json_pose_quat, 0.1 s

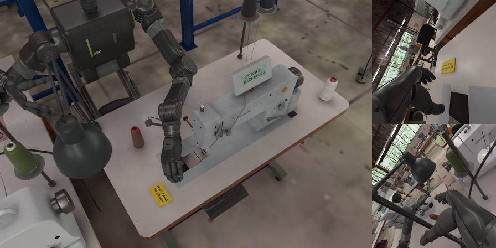R 369 -285 323, 28 94 -22, 89 -34 -31, 96, tips 15 -12 123, 21 106 124, 4 106 125, -13 107 122, -28 104 102. L 714 -26 53, 45 12 -88, -59 78 -20, 69, tips 15 -4 125, 21 -89 126, 4 -89 125, -12 -90 122, -27 -91 108. Camera 1186 -259 1051, -51 30 -80, 55 84 -3
{"right": {"position": [0.369, -0.285, 0.323], "rotation": [0.450, -0.692, -0.359, -0.436], "gripper": 0.096, "thumb": [0.015, -0.012, 0.123], "index": [0.021, 0.106, 0.124], "middle": [0.004, 0.106, 0.125], "ring": [-0.013, 0.107, 0.122], "little": [-0.028, 0.104, 0.102]}, "left": {"position": [0.714, -0.026, 0.053], "rotation": [0.240, -0.327, 0.914, -0.021], "gripper": 0.069, "thumb": [0.015, -0.004, 0.125], "index": [0.021, -0.089, 0.126], "middle": [0.004, -0.089, 0.125], "ring": [-0.012, -0.090, 0.122], "little": [-0.027, -0.091, 0.108]}}

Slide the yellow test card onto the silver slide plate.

{"right": {"position": [0.369, -0.284, 0.323]}, "left": {"position": [0.713, -0.051, 0.052], "rotation": [0.257, -0.241, 0.936, -0.027], "thumb": [0.015, -0.004, 0.124], "index": [0.021, -0.089, 0.125], "middle": [0.004, -0.090, 0.125], "ring": [-0.012, -0.089, 0.122]}}
